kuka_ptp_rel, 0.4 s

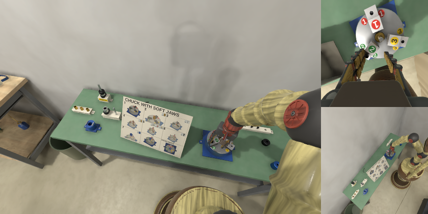R joints 7 -2 42 110 2 29 10, 437 -45 118, 0 1 -100, -32 -95 -1, 59. Torso joints 320. Base. Camera 47 210 921, 58 12 -81, 21 -98 0

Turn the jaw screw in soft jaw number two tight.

PTP_REL {A1 -2.04, A2 -1.64, A3 0.40, A4 1.80, A5 -0.16, A6 -0.70, A7 2.18}
GRIP(56.9)
